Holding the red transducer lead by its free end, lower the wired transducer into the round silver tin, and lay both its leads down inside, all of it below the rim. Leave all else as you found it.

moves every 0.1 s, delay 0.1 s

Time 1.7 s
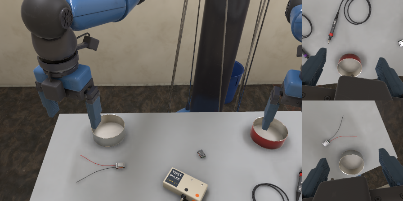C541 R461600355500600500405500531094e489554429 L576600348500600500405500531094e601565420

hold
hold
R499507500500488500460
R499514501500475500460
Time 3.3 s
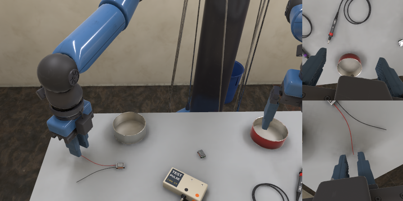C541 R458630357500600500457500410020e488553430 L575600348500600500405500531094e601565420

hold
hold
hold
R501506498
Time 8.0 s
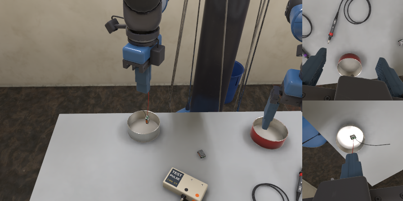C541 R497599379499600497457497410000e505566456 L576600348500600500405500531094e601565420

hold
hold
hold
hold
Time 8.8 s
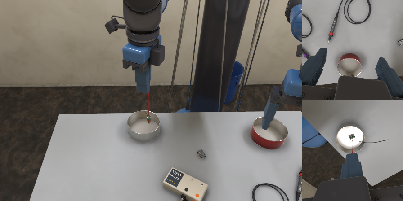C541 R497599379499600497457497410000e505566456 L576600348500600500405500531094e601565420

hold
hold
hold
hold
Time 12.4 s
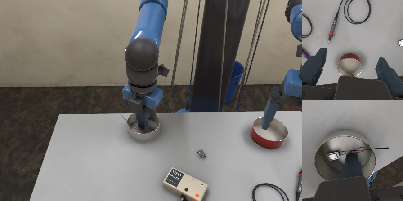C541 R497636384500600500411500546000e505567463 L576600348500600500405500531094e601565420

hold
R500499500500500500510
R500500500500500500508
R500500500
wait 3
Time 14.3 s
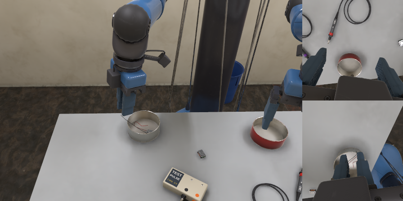C541 R483615376486599493457500590018e504566458 L575600348500600500405500531094e601565420

hold
hold
hold
hold
hold
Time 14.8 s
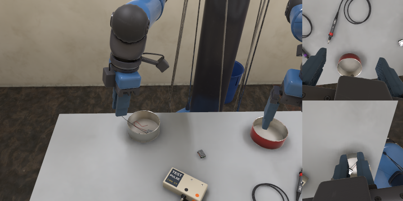C541 R482614376484599494462500592018e504566458 L576600348500600500405500531094e601565420

R500501502493493515500
R499500503486487529500
R500499504482485532500
R501499504483486528500
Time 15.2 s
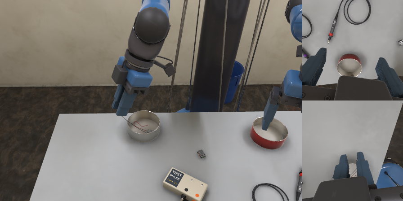C541 R482615377456585473448500585018e506568473 L576600348500600500405500531094e601565420

R501504502489491517500
R500511500496497506500
R500515499
R500516500
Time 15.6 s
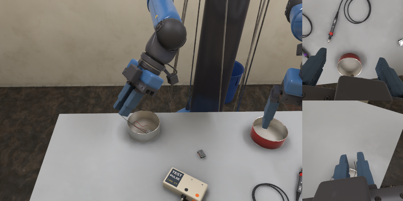C541 R482618377446575461442500581018e506568479 L575600348500600500405500531094e601565420

R501514500
R501511501500500500482
hold
R500501501
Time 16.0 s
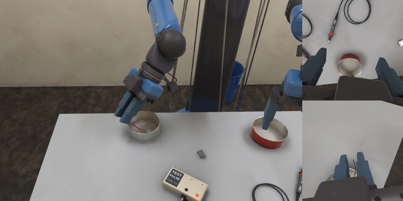C541 R482623377446574461442500581018e506568479 L576600348500600500405500531094e601565420

hold
hold
hold
hold
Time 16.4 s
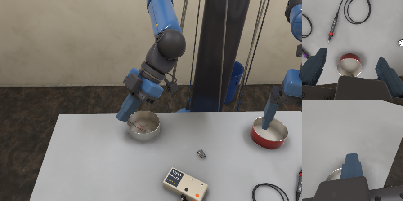C541 R482623377446575461442500581000e506568479 L576600348500600500405500531094e601565420

hold
R503501499504489495500
R507502499509479490500
R509503500513473488500
R510503500516468487500
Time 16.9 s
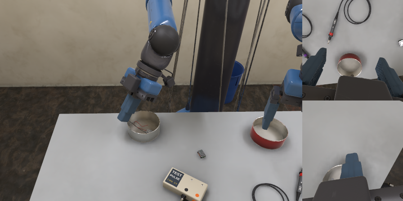C541 R484624377462583459426499567000e506568481 L576600348500600500405500531094e601565420

R511502500518465489500
R511502502519463492500
R510502503518463495500
R508501503517463498500
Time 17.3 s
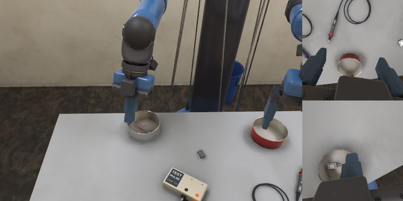C541 R489625378494596473402499519000e506568471 L576600348500600500405500531094e601565420

R507501503515462500500
R507501503513462502500
R506502503510462503500
R504503502508463503500
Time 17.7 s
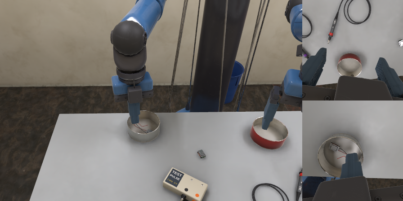C541 R492626379502600494408500462000e504567461 L575600348500600500405500531094e601565420

R503505501505466503500
R502507501502470502500
R501513501500476501500
R500517500500480500500
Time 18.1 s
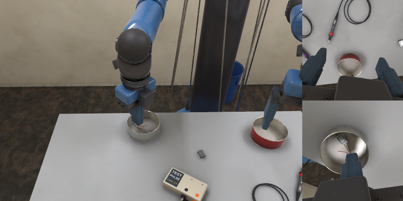C541 R493629380500600500437500422000e504566459 L576600348500600500405500531094e601565420

R500516500500478500500
R501512500499474500500
R501508500500469500500
R501503500500467500500
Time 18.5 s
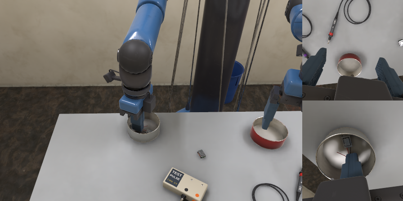C541 R493636380500600500470500405000e504566458 L575600348500600500405500531094e601565420

R500500500500477500500
R500500501
hold
hold
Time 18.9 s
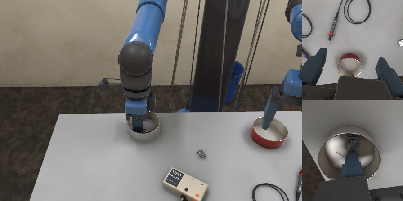C541 R493636380500600500496500400000e504566458 L576600348500600500405500531094e601565420

hold
R500500500500500500510
R500500500500500500508
hold
hold
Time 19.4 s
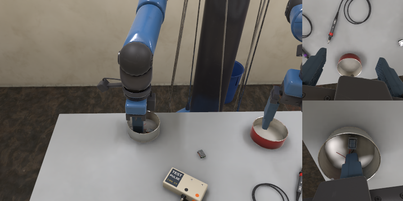C541 R493636380500600500496500400006e504566458 L576600348500600500405500531094e601565420

hold
hold
R500496500
R500489500
R500483501
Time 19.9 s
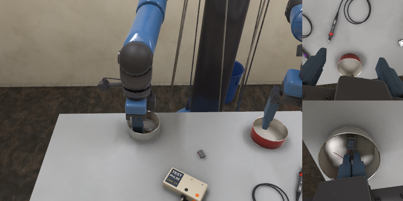C541 R493635380500600500496500400006e504566458 L576600348500600500405500531094e601565420

R500478500
R500473500
R500467500
R499463501500500500540
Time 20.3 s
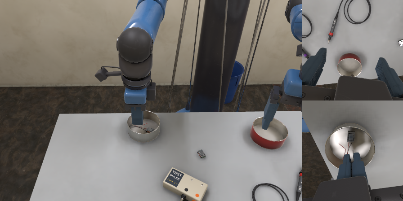C541 R493624380500600500496500400006e504566459 L576600348500600500405500531094e601565420

R498462501500500500540
R498469501500500500540
R499485500500500500540
R500497500501500500540
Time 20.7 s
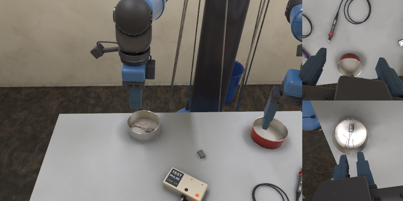C541 R493609380500600499496499400033e504566458 L576600348500600500405500531094e601565420

R500500500501500500530
hold
hold
hold
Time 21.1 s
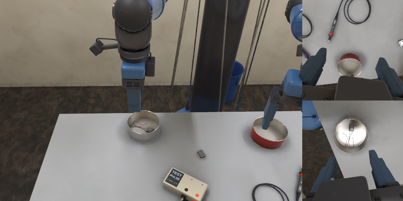C541 R493609380500600500496500400070e504566458 L576600348500600500405500531094e601565420

hold
hold
hold
hold
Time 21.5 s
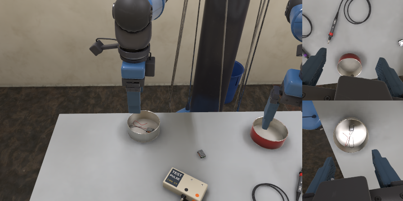C541 R493609380500600500496500400070e504566458 L576600348500600500405500531094e601565420

hold
hold
hold
hold
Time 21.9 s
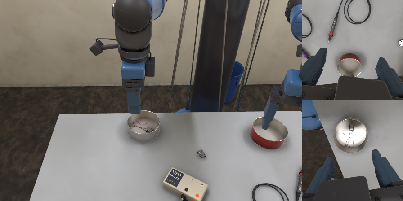C541 R493609380500600500496500400070e504566458 L576600348500600500405500531094e601565420

done
